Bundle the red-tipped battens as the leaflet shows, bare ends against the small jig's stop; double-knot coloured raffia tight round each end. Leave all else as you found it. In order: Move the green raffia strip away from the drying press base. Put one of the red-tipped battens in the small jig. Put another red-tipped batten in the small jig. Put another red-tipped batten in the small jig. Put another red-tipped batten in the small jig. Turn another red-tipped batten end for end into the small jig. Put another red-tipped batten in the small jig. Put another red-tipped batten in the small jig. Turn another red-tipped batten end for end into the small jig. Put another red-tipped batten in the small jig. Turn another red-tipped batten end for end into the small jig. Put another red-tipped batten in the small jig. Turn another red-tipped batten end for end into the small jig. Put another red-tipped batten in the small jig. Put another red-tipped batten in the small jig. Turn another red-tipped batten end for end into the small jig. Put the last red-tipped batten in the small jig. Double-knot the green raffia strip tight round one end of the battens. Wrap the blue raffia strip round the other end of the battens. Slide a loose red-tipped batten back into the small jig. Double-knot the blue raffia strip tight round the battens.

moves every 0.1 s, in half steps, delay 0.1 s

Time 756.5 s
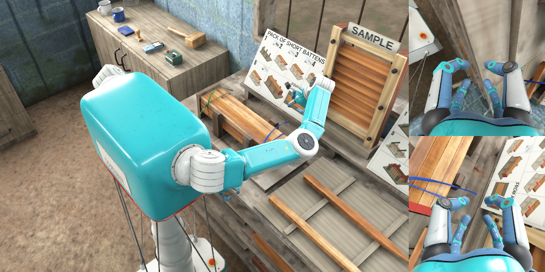C545 R579746537479581554592498540040t500473623i527500623m500526623r474500623e559709443 L506813483547587517532465588040t500527623i527500623m500473623r473500623e450753536

R516498419517472488500 L463438502
R515502424517472488500 L471436522500496500500
R513504424517472488500 L480436536500494500500
R510516425517472488500 L488444548500490500500
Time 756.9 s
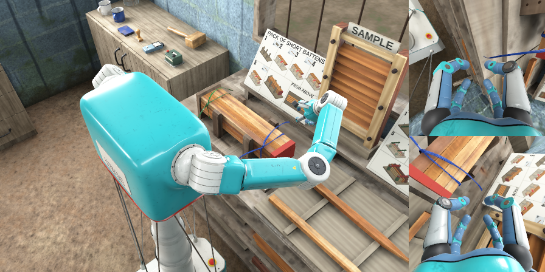C545 R583747520474576559581483557040t500473623i527500623m500526623r474500623e564714424 L498800483547586518530465589040t500527623i527500623m500473623r473500623e449752541

R505530429517474486500 L488452554502486499500
R498540435515474487500 L490456560502484499500
R497542438515476487500 L491456564501482497500
R498544435517476486500 L491458564501482497500
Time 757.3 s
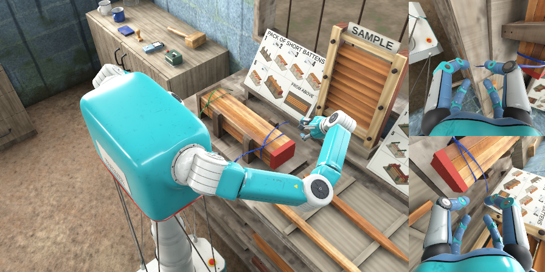C545 R584753505470572562565468569040t500473623i527500623m500526623r474500623e563721410 L496789495545586523522464591040t500527623i527500623m500473623r473500623e447749550

R498544435517476486500 L491460562502482499500
R498546435516478484500 L491460562502482499500
R497546438516478484500 L491462564501482497500
R497544438517478486500 L487464565503478497500
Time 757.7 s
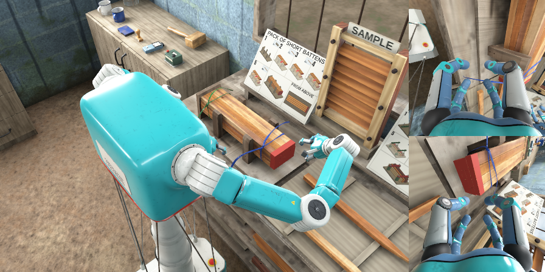C545 R583763491466568565548453574040t500473623i527500623m500526623r474500623e559728397 L494781509542586530509463593040t500527623i527500623m500473623r473500623e443746559

R496540442517478486500 L481468565505474496500e483484533
R498524463510486491500 L477470564505472496500e498458547
R500506485 L475472565506472494500e515426560
L475474567506472494500e518414557
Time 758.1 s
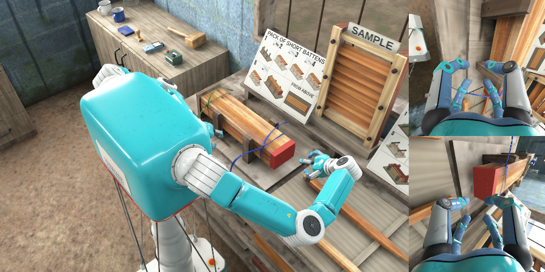C545 R582771479463564567532441574040t500473623i527500623m500526623r474500623e554732390 L491774524538583540490461592040t500527623i527500623m500473623r473500623e441741568

L475474567507470496500e512420549
L475474565506470498500e503428541
L475474565506470498500e495434537
L475474565507470496500e490440533
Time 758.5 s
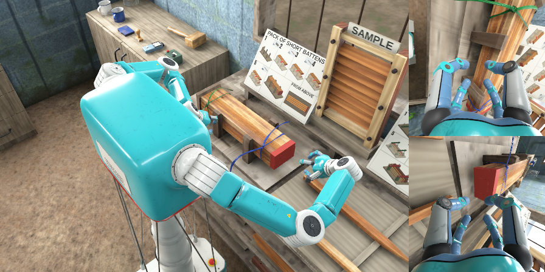C545 R582772479463565567532442574040t500473623i527500623m500526623r474500623e554732390 L486768539531580551469457585040t500527623i527500623m500473623r473500623e443723579

L477476560507472496500e486450528
L484484537504484499500e489470518
L494492513
hold
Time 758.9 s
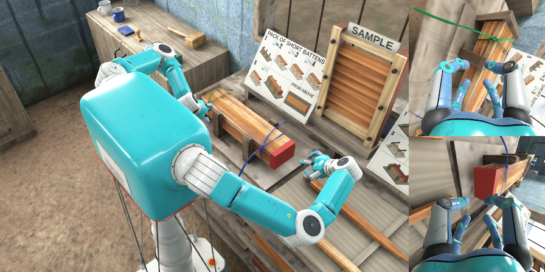C545 R582772479463565567532442575040t500473623i527500623m500526623r474500623e554732390 L481764552523577560453455576040t500527623i527500623m500473623r473500623e440713585

hold
R494476489t500496500i504500500m500505500r495500500 L496472495t500504500i505500500m500495500r496500500e515470500
R491454480t500487500i512500500m500513500r487500500 L491448492t500513500i513500500m500487500r487500500e524436503
R490446474t500481500i519500500m500520500r480500500 L491436490t500519500i519500500m500481500r481500500e523430501
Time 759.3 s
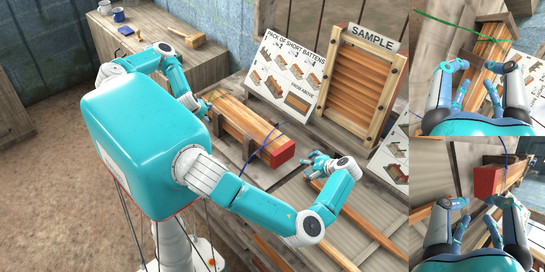C545 R582770479463565567532442575041t500473623i528500623m500527623r473500623e555732388 L481762552523577560454455576042t500528623i527500623m500473623r473500623e442710586

R488446475m500516500r484500500e504472465 L489436491500498500500m500484500e519432500
R488446476t500491500 L489436491e518424498
R488446476 L491442492e517422494
R488446475e501486483 L494462494e509448495
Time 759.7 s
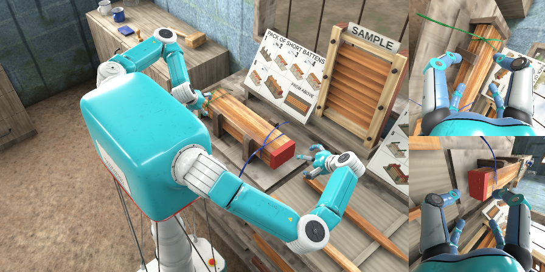C545 R580760474463565567532442575075t500455623i544500623m500544623r456500623e555726381 L479750550523577560453455576075t500545623i544500624m500456624r456500623e446694586

R488450476e500478475
R493468485
hold
hold
